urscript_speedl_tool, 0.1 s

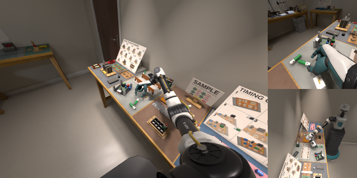R 62 516 500, -29 78 -56, -89 0 46, 19, tips 15 23 124, 15 70 126, 6 44 74, -10 40 66, -22 39 60. Base. Head -30 38. Camera 566, 3 67 74, 100 -4 0

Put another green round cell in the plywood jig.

speedl(in_tool([-0.028, -0.005, 0.086, -0.08, 0.01, 0.10]), a=5)
rq_move(205)
set_thumb([0.000, 0.000, 0.000])
set_index([0.000, 0.000, 0.000])
set_middle([0.000, 0.000, 0.000])
set_ring([0.000, 0.000, 0.000])
set_little([0.000, 0.000, 0.000])
set_base([0.000, 0.000, 0.00])
set_head([0.00, 0.00])
